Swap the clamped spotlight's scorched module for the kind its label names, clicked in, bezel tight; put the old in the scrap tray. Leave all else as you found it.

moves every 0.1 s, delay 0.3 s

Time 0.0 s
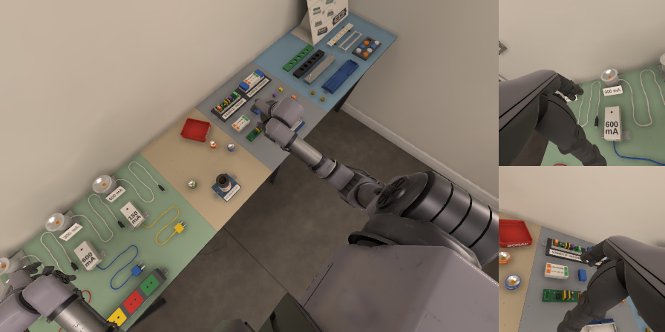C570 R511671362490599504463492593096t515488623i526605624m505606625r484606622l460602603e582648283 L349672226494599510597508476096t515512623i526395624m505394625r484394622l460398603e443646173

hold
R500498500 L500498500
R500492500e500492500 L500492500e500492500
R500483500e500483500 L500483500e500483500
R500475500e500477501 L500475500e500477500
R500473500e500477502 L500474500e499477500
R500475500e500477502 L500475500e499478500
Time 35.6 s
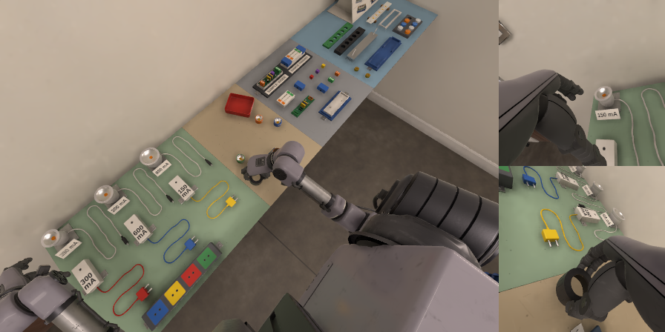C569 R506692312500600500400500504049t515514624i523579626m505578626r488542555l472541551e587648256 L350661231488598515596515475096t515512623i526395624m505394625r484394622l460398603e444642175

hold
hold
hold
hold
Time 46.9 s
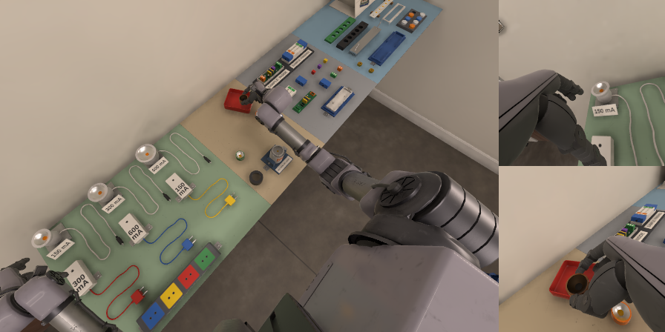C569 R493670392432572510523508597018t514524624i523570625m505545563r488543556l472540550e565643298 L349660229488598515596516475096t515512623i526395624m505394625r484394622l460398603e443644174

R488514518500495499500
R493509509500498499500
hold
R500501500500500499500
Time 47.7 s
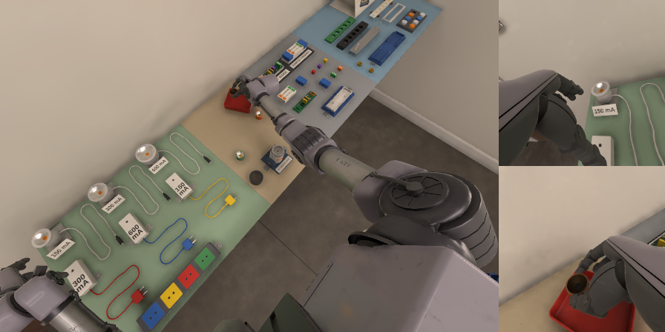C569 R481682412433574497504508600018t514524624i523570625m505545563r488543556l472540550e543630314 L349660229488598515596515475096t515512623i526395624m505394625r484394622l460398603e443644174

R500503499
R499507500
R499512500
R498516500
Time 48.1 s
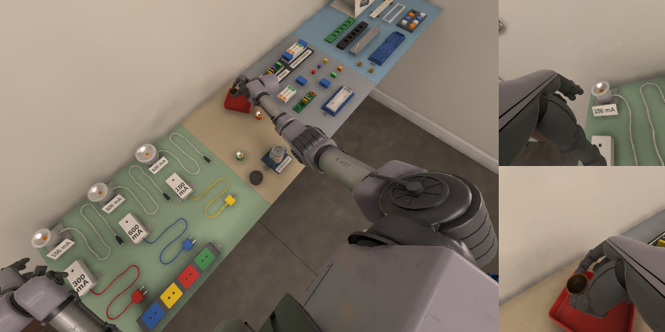C569 R481682412433574497504508600018t514524624i523570625m505545563r488543556l472540550e542630314 L349660229488598515596515475096t515512623i526395624m505394625r484394622l460398603e443644174

R499519500
R499517500
R500514500t506543480
R500510500
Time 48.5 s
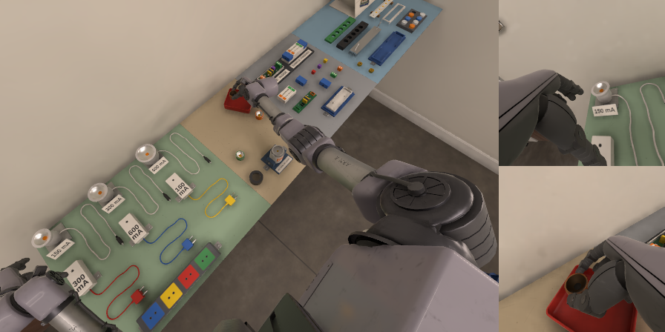C569 R481686412433574497504508600019t517524624i523570625m505545563r488543556l472540550e540628315 L349660229488598515596515475096t515512623i526395624m505394625r484394622l460398603e443644174

R501507500
hold
hold
hold
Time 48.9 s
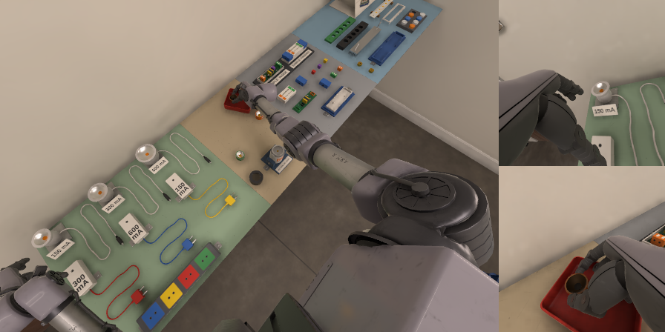C569 R480692412433574497504508600018t516524624i523570625m505545563r488543556l472540550e536625317 L349660229488598515596515475096t515512623i526395624m505394625r484394622l460398603e443644174

hold
Rt505534488i497466486
Rt502512497i499488497
Rt501500500i500501500
Rt501500500
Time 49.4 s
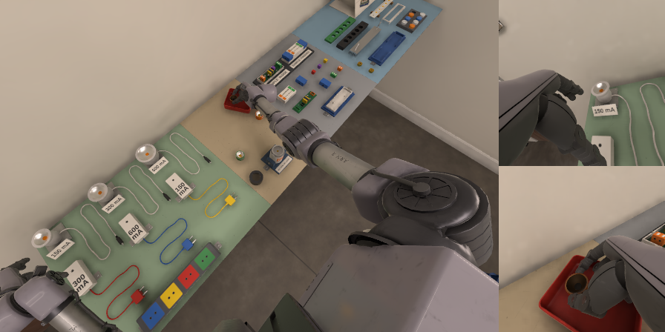C569 R480693412433574497504508600018t516524624i523570625m505545563r488543556l472540550e536624317 L349660229488598515596515475096t515512623i526395624m505394625r484394622l460398603e443644174

Rt500500499i500501500
hold
Rt500498500i500502500
Rt500493500i501506500m500499503r500499503l500499503
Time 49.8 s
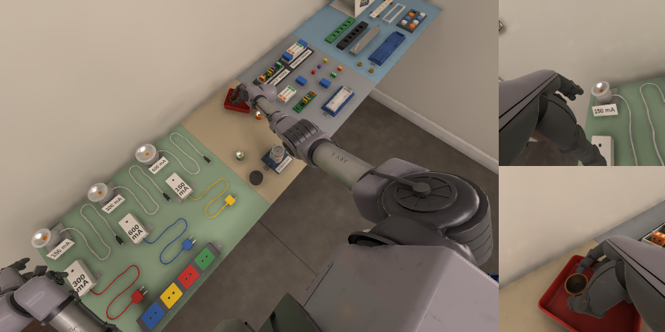C569 R481693412433574497504508600022t516522625i523572626m505545563r488543556l472540550e536624317 L349660229488598515596515475096t515512623i526395624m505394625r484394622l460398603e443644174

Rt499493500i500506500m500499507r500498506l500499504
Rt499497500i500503500m500498507r500497507l500499504
R500499500i500499500m500500506r500498506l500499505
R500492500t500502500i500498500m500500504r500499504l500499504
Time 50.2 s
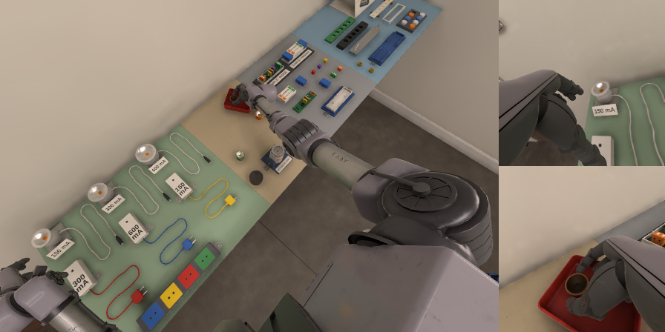C569 R481693412433574497504508600028t516517624i523577626m505544565r488543558l472539552e536624317 L349660229488598515596515475096t515512623i526395624m505394625r484394622l460398603e443644174

R500484500i500498500m500501503l500499504
R502474499500501500500m500500502
R505469496500504501500t499498500i500502500
R516475485500514502500t500495500i501505500
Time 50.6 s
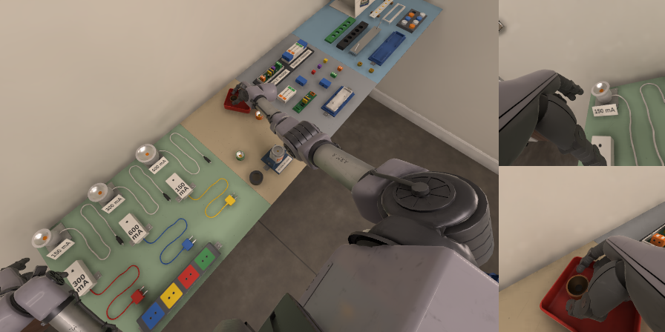C569 R480691412433575497504508600029t515516624i523577626m505543573r489540565l473538558e537625317 L349660229488598515596515475096t515512623i526395624m505394625r484394622l460398603e443644174

R526484473501523502500
R534493462501531503500
R537496460502535504500
R538501460503537505500
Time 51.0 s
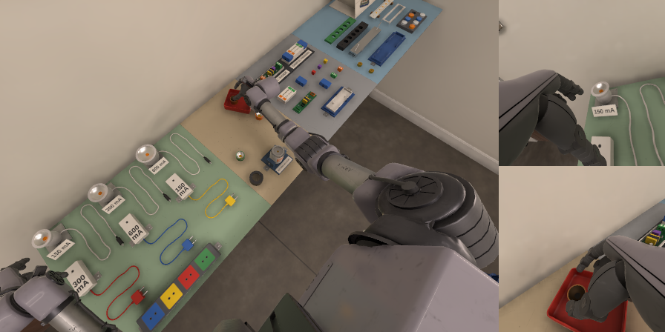C569 R485680409433574506517508598033t515514624i523580626m505543574r489540565l473538559e546634310 L349660230488598515596515475096t515512623i526395624m505394625r484394622l460398603e443644174

R539507460503537504500
R535512464502533504500
R528513470502528503500
R521513478501522502500
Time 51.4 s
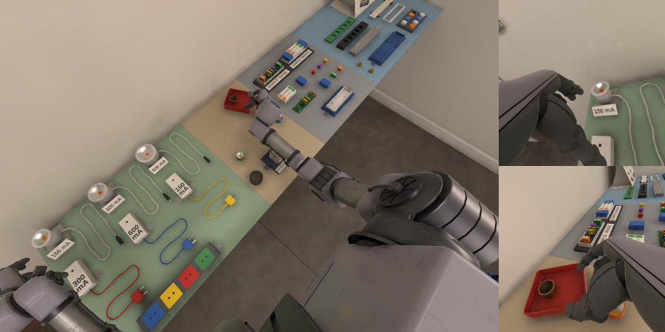C569 R501679394441570539561507579035t515512624i524581626m505543574r489540565l473538559e560647290 L349660229488598515596515475096t515512623i526395624m505394625r484394622l460398603e443644174

R516512483500516501500
R509509491500509501500
R504504496
hold
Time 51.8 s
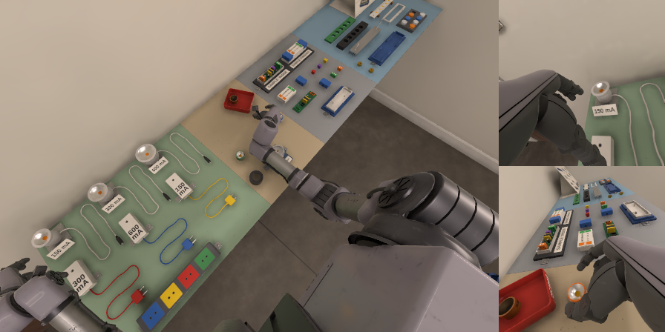C569 R512682384455567559584509554035t515512624i524581626m505543574r489540565l473538559e561651278 L349660229488598515596515475096t515512623i526395624m505394625r484394622l460398603e443644174

hold
R498504502t500502500i500499500
R497507505
R496511508t500510499i499491499m500500499r500500499l500500499
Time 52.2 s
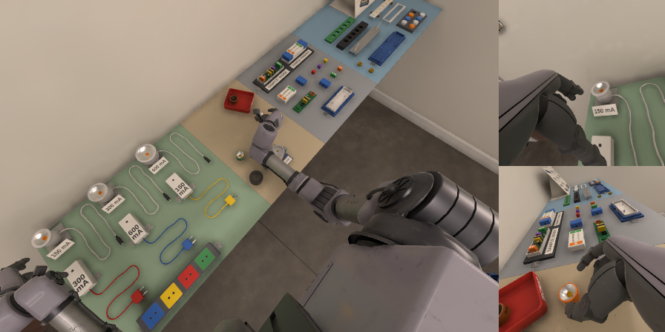C569 R514684382459567563588509547035t515512624i524581626m505543574r489540565l473538559e561652276 L349660229488598515596515475096t515512623i526395624m505394625r484394622l460398603e443644174

R495513511t500501500i500499500m500500501r500500501l500500501
R495515511t500506500i500494499m500501500r500500501l500500499
R495513511t499496501i500503501m500500501l500500501
R496512508i500502500
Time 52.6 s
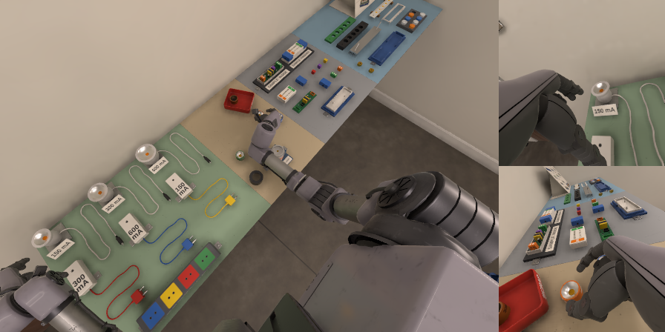C569 R513688384459567562588509547027t515518624i523576625m505543574r489540565l473538559e559651277 L349660229488598515596515475096t515512623i526395624m505394625r484394622l460398603e443644174

R497508506t500496500
R499505503i500501500
Rl500500499
hold
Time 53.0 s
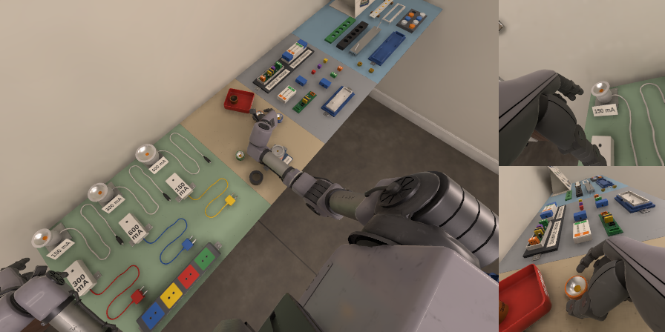C569 R511693388459567562588509547031t515515625i523578626m505543575r489540566l473538560e555650281 L349660229488598515596515475096t515512623i526395624m505394625r484394622l460398603e443644174

Rt500502500i500498500
Rt500506500i500495500
Rt500509500i499492500
Rt500511500i499490500
Rt500507500i499492500
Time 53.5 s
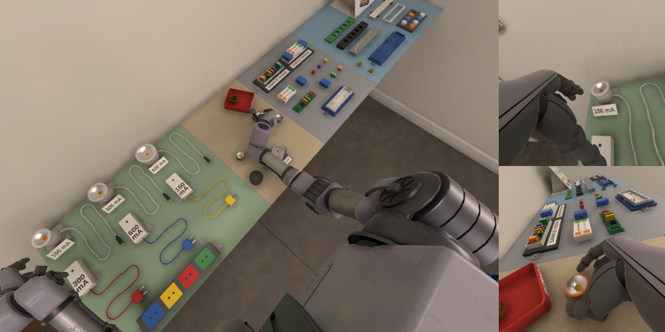C569 R511694389459567562588509547032t515514624i523579626m505543575r489540566l473538559e554650281 L349660229488598515596515475096t515512623i526395624m505394625r484394622l460398603e443644174

Rt501509498i499489497m500500498r500500499
Rt503524492i498474490m500500497r500500497l500500498
Rt505538484i497462481m500500497
Rt505539484m500500497r500500497l500500497
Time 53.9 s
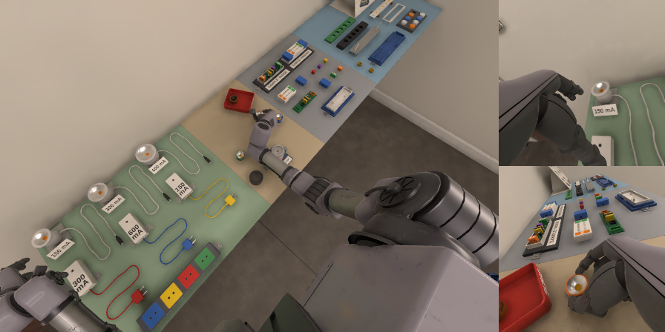C569 R511694389459567562588509547020t515522625i523572626m505543575r489540566l473538559e554650281 L349660229488598515596515475096t515512623i526395624m505394625r484394622l460398603e443644174

Rt506541483i497462481m500500497r500500497
Rm500500497r500500497l500500498
Rt508540483m500500497r500500497l500500498
hold
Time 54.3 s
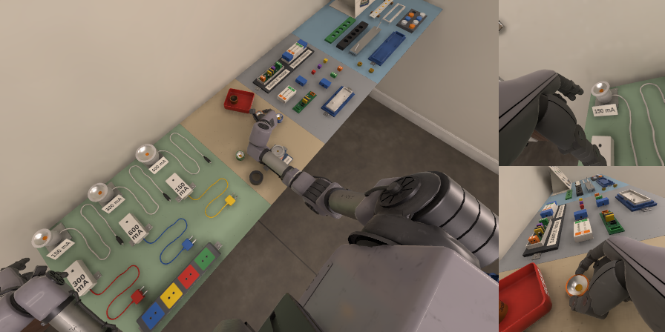C569 R511694389459567562588509547018t513523624i522569625m505543571r489540563l473538557e554650281 L349660229488598515596515475096t515512623i526395624m505394625r484394622l460398603e443644174

R500500500m500500497r500501497l500501498
R500493500
R501483499m500500497r500501498l500501498
R503472494
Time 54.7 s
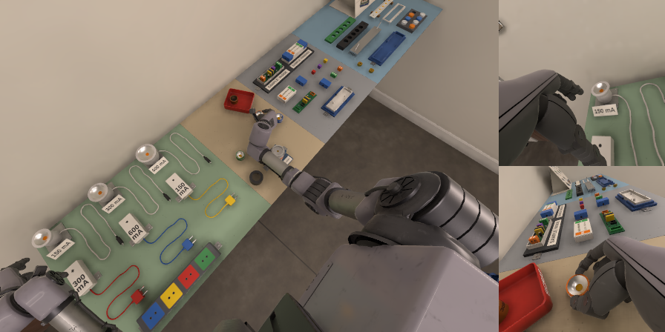C569 R511694389459567562588510547018t512524624i522569625m505543567r489540559l473538554e554650281 L349660229488598515596515475096t515512623i526395624m505394625r484394622l460398603e443644174

R505465486500498500500t511540483m500501498r500501499l500501498
R508462475500496500500
R511461466500495500500
R514463458500494500500
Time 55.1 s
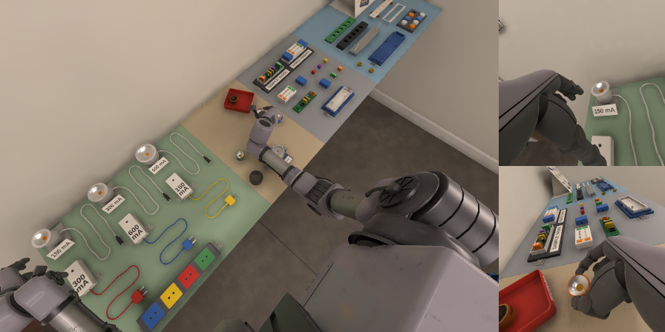C569 R511685387459567562588509547017t510524624i522569625m505544564r488541557l473539552e556650281 L349660229488598515596515475096t515512623i526395624m505394625r484394622l460398603e443644174

R516470453500494500500
R517480448500493500500
R518491446500492500500
R518499445501492500500t512540483i497461481r500501499l500501500
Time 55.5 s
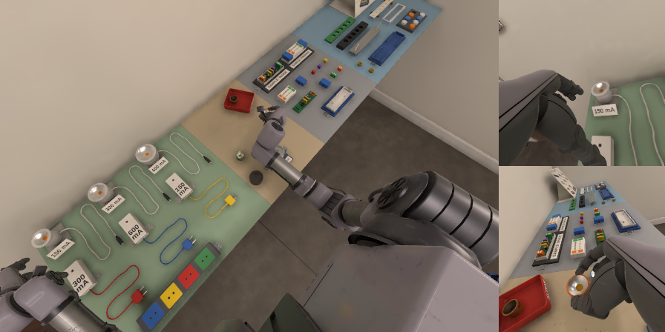C569 R515672375455567559584510553018t512524624i522569625m505545563r488542556l472540551e567652271 L349660229488598515596515475096t515512623i526395624m505394625r484394622l460398603e443644174

R518502445501492500500
R516503450500493500500
R514504458500494500500
R509509473500496500500
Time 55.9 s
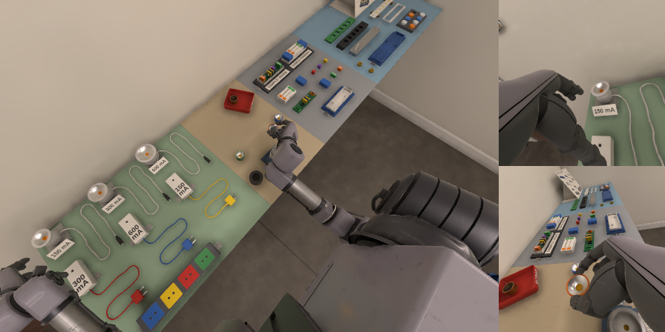C569 R523666350449567554578509562018t513524624i522569625m505545563r488543556l472540551e579651252 L349660229488598515596515475096t515512623i526395624m505394625r484394622l460398603e443644174

R505513486
R502511496
R500504499
hold
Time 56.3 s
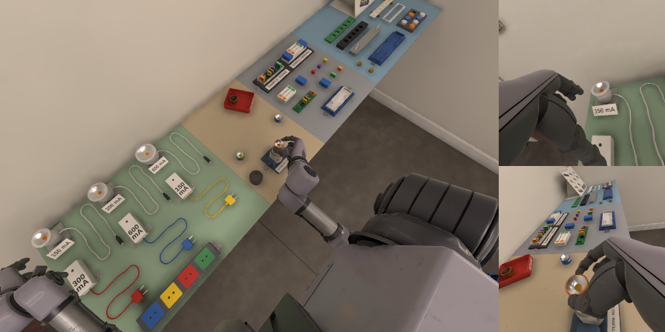C569 R528668336446567550573509568019t516523624i522569625m505545563r488543555l472540551e587645232 L349660229488598515596515475096t515512623i526395624m505394625r484394622l460398603e443644174

hold
R500503501
R500506501
R500506501
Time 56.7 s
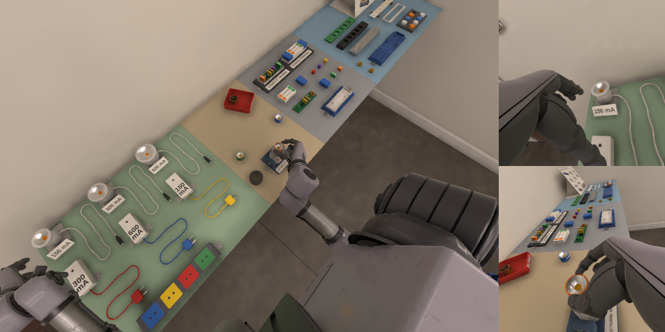C569 R528671334445567550573509568019t516523624i522569625m505545563r488543555l472540551e587645230 L349660229488598515596515475096t515512623i526395624m505394625r484394622l460398603e443644174

R500505500
R500505500t506541483
R500505500
R500506500
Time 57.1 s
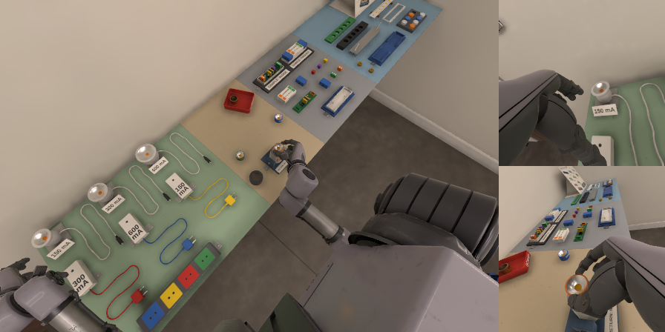C569 R528673334445567550573509568019t516523624i522569625m505545563r488543555l472540551e588645231 L349660229488598515596515475096t515512623i526395624m505394625r484394622l460398603e443644174

R500508499
R500510499
R501512500
R501513498
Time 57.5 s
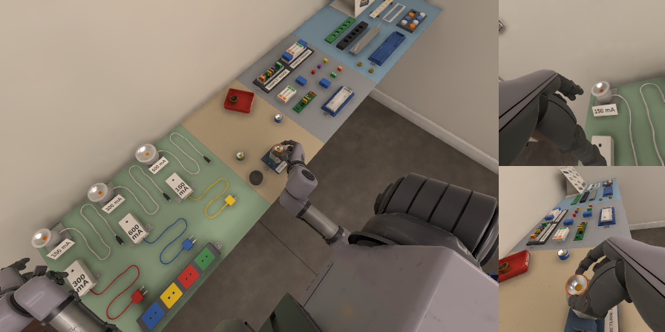C569 R528674334445567550573509568019t515523624i522569625m505545563r488543555l472540551e588645231 L349660229488598515596515475096t515512623i526395624m505394625r484394622l460398603e443644174

R501513498
R500512499t503540483
hold
R500512499498500499500
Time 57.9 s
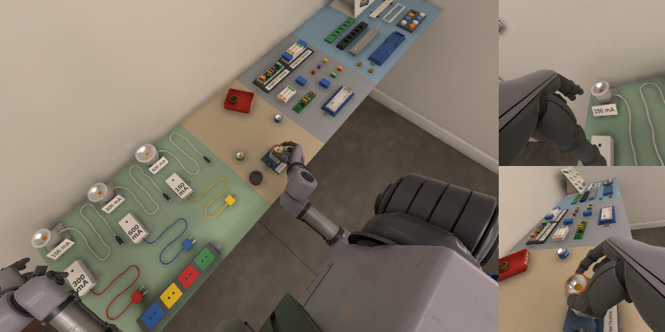C569 R528676334445566551573509568019t517523624i522569625m505545563r488543555l472540551e588644230 L349660229488598515596515475096t515512623i526395624m505394625r484394622l460398603e443644174

hold
hold
R500508499t502532489i498470488
R500504500t500511498i499489498
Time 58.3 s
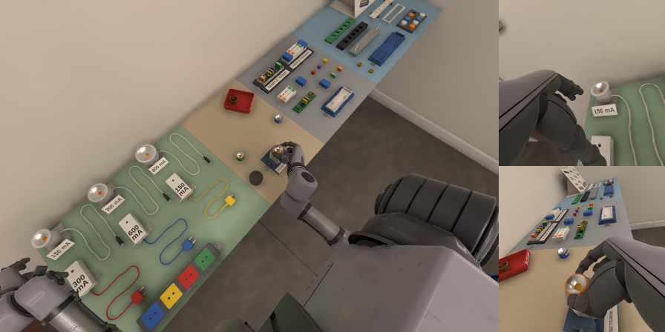C569 R529676334444565551572509569019t517523624i522569625m505545563r488543555l472540551e589644230 L349660229488598515596515475096t515512623i526395624m505394625r484394622l460398603e443644174

R499502500t500499500i500501500
R499501501
R499500501
Rt501500500i500500499
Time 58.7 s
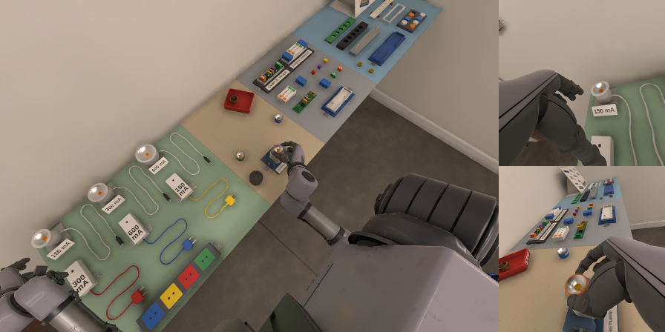C569 R529676334444566550572509569020t517522624i522569625m505545563r488543555l472540551e589644230 L349660229488598515596515475096t515512623i526395624m505394625r484394622l460398603e443644174

Rt500498500i500502500
R500499500t500493500i501507500m500499503r500499503l500499502
R502492498t499490500i501510501m500500506r500497506l501498505
R505484495500499500500t499492500m500500506r500498507l501497506
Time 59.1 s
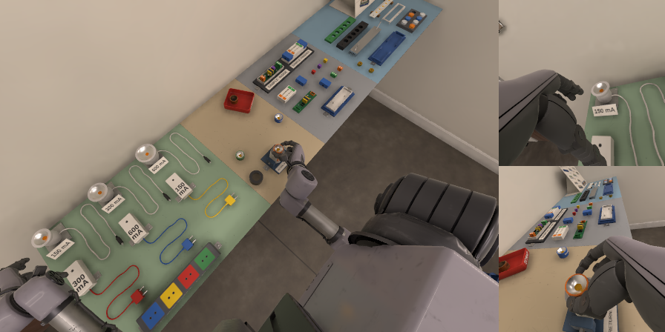C569 R528676334445567550573509568023t517520624i523572625m505545563r488543555l472540551e588644231 L349660229488598515596515475096t515512623i526395624m505394625r484394622l460398603e443644174

R505479492501494497500t499497500i500503500m500500506r500499506l500499505
R502479491503486494500m500499505r500500505l500500504
R495485490505476490500m500500504l500500502
R489493491507469487500
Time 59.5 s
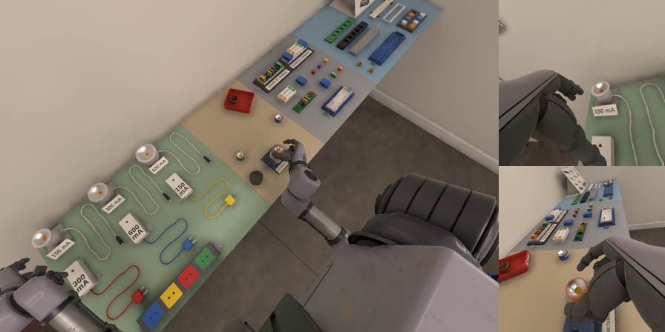C569 R530671333444567549572509569037t516511624i524581626m505544569r489540562l473538556e589644230 L349660229488598515596515475096t515512623i526395624m505394625r484394622l460398603e443644174

R486497491508464485500m500500501
R486498491508464485500
R485497490508463484500
R485497490507464485500
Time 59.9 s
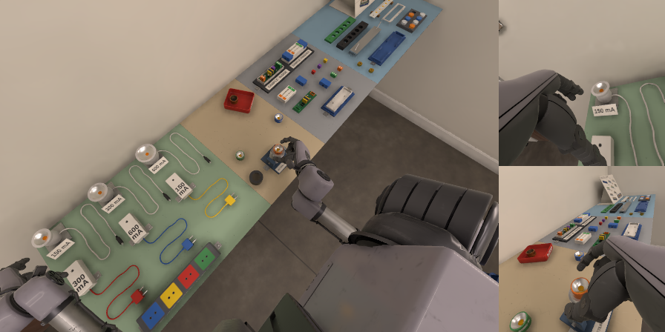C569 R527667329441573534543493590036t515511624i524581626m505544574r489540566l473538559e598639229 L349660229488598515596515475096t515512623i526395624m505394625r484394622l460398603e443644174

R484497490507463484500
R484498491508463484500
R483498491508463485500
R483499490507464485500
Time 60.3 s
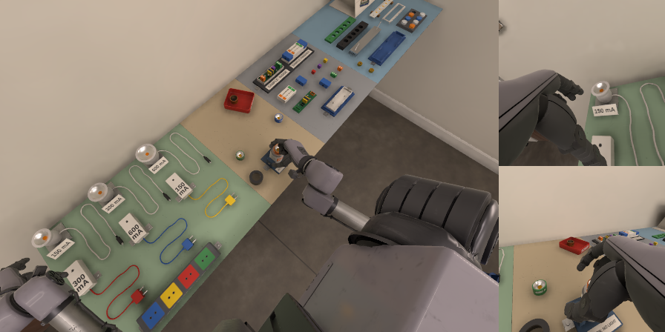C569 R521666324446583512490479597036t515511624i524581626m505543574r489540566l473538559e610634239 L349660229488598515596515475096t515512623i526395624m505394625r484394622l460398603e443644174

R483504489507463484500
R483510489508463484500
R483518489508463484500
R483523488507465484500
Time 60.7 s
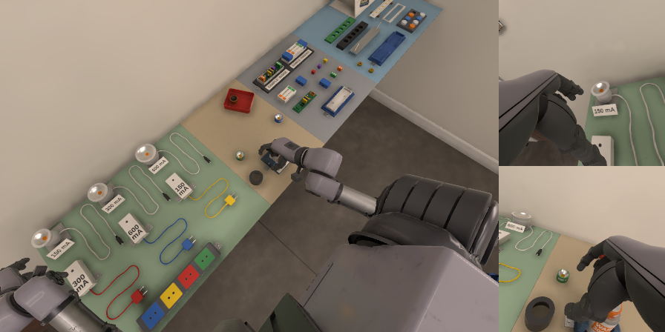C569 R515666319463593498439477576036t515511624i524581626m505543574r489540566l473538559e616632255 L349660229488598515596515475096t515512623i526395624m505394625r484394622l460398603e443644174

R484523489506468486500
R486521490505471488500
R490516493504478490500
R493512495503484493500
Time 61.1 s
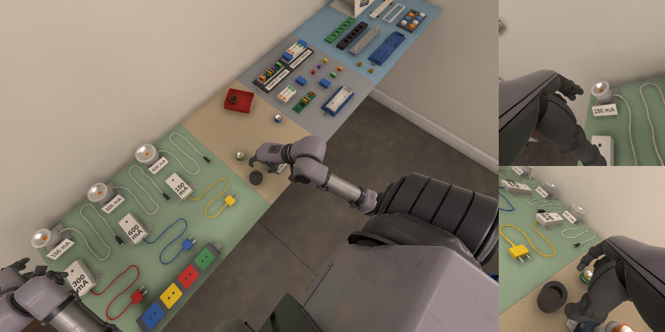C569 R509674314487599496406489533036t515511624i524581626m505543574r489540566l473538559e606639262 L349660229488598515596515475096t515512623i526395624m505394625r484394622l460398603e443644174

R496506497501492496500
R499502499500497498500
hold
R500500500
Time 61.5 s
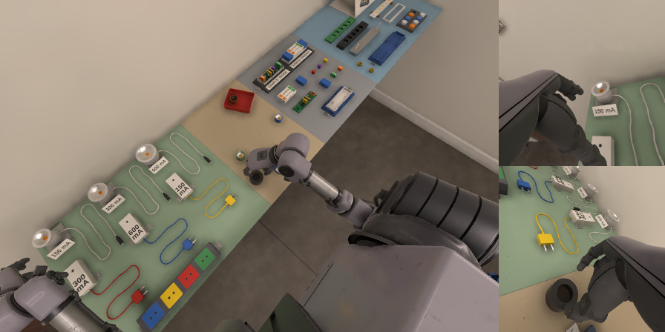C569 R505680311499600500400499504036t515511624i524581626m505543574r489540566l473538559e590648260 L349660229488598515596516475096t515512623i526395624m505394625r484394622l460398603e443644174

Ri500501500
Rt500498501i500504501m500500505
Rt499491501i501512501m500504522
Rt500483500i502519500m500527543
Rt500481498i502518498m500552543
Rt500486498i501511498m500555526
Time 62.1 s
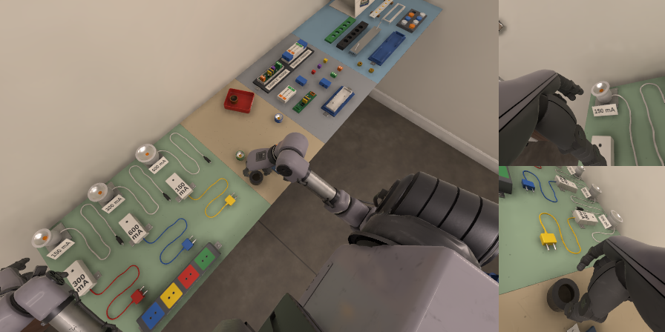C569 R505680311500600500400500504036t515511624i524581626m505543574r489540566l473538559e588649260 L349660229488598515596515475096t515512623i526395624m505394625r484394622l460398603e443644174

Rm500536506
Ri500503499m500516500
hold
Rt500501500i500497501m500497500
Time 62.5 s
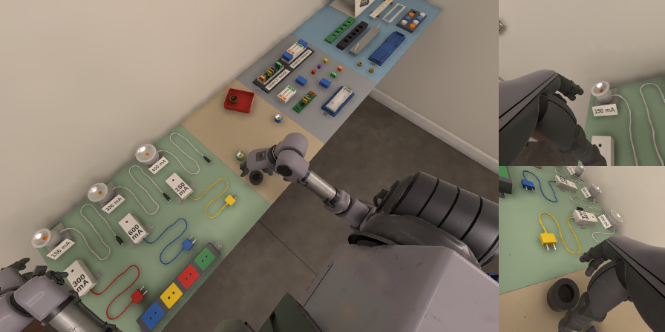C569 R505680311500600500400500504084t515492624i526602625m505581624r489540566l473538559e588649260 L349660229488598515596515475096t515512623i526395624m505394625r484394622l460398603e443644174

R500502500t500505501i499493501m500492500
R500505500t500508501i499490501m500489500
R500508500t500510501i499490500m500490500
R501511500t500510501i499490500m500490500
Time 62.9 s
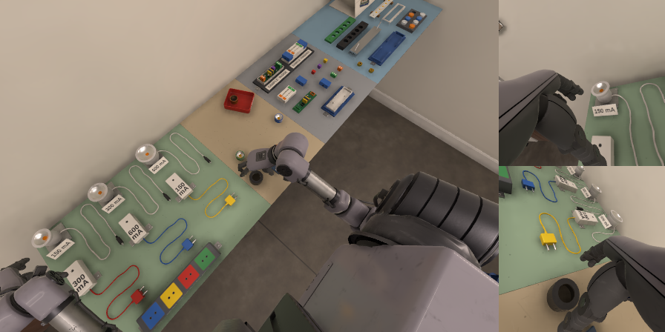C569 R505680311500600500400500504096t515489623i526603625m505603625r489540566l473538559e588649260 L349660229488598515596515475096t515512623i526395624m505394625r484394622l460398603e443644174

R501515500t500510500i500496500m500495500
R500517500t500504500i500496500m500495500
R500517500t500504500i500497500
R500517500t500505500i500498500m500497500
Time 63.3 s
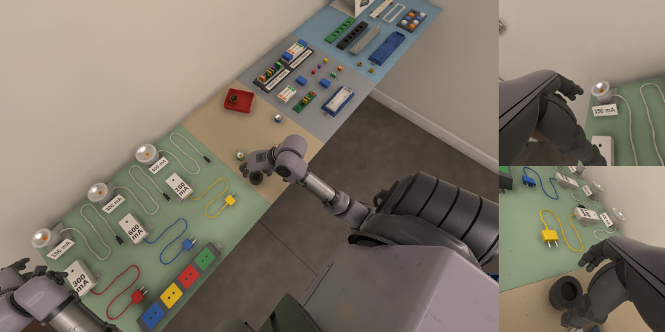C569 R506684311500600500400500504074t515501625i524590626m505590625r489540566l473538559e588649259 L349660229488598515596515475096t515512623i526395624m505394625r484394622l460398603e443644174

R500516500t501522499i499491500m500490499r500500498l500500499
R500514499t500501500i500499500m500500499r500499500l500500501
R500509499m500503500l500500501
R500507500t500491500r500500501
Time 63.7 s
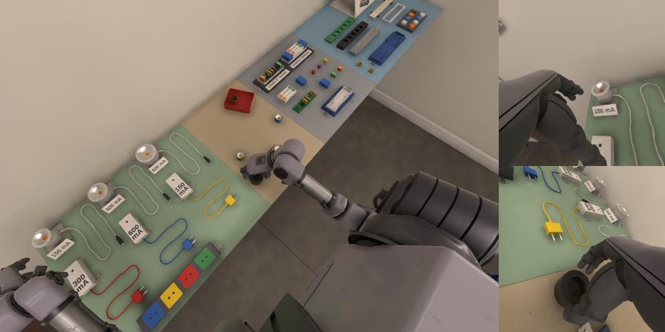C569 R506691311500600500400500504063t515508625i524587626m505586625r489540566l473538559e587649257 L349660229488598515596515475096t515512623i526395624m505394625r484394622l460398603e443644174

Rt500496500
hold
hold
Rt500503500i500498500m500496500
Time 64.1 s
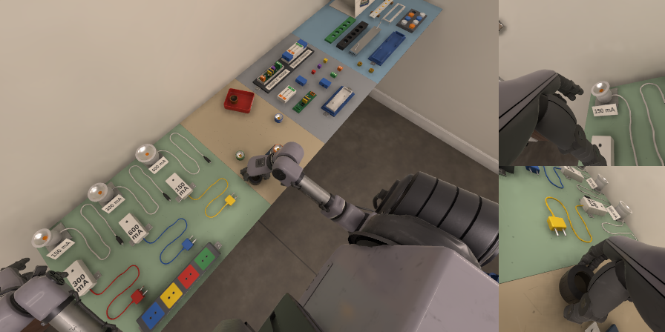C569 R505694311500600500400500504064t515507625i524586626m505587625r489540566l473538560e586649256 L349660229488598515596515475096t515512623i526395624m505394625r484394622l460398603e443644174

Rt500507500i499494500m500493500
Rt500510500i499491500m500490500
Rt500509500i500496500m500495500
Rt500499500i500500499m500499500
Rt501519497i499490499m500491498r500500499l500500499
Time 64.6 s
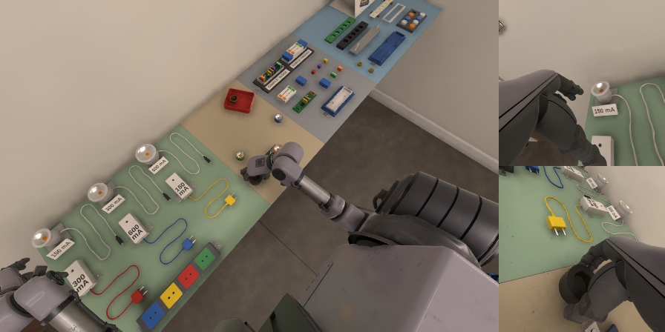C569 R505694311500600500400500504059t515510625i524584626m505583625r489540566l473538560e586650256 L349660229488598515596515475096t515512623i526395624m505394625r484394622l460398603e443644174

Rt503540488i498479496m500481494r500500497l500500497
Rt506553478i498472493m500473490
Rm500474490r500500497l500500497
Rt507550479i498470492m500472490r500500497l500500498
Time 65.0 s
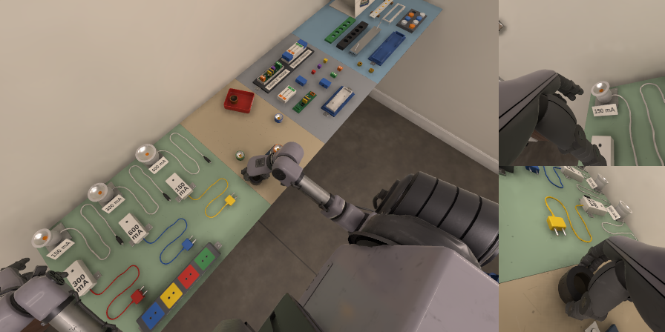C569 R505694311500600500400500504051t515513625i523580625m505579625r489540566l473538560e586650256 L349660229488598515596515475096t515512623i526395624m505394625r484394622l460398603e443644174

Rt506544484i498474494m500475492l500500498
Rt505537489i498478496m500479494r500500497l500500498
Rt504529493i499483497m500483496l500501498
R500499500t503521496i499487498m500487497r500501497l500501498 L500499500
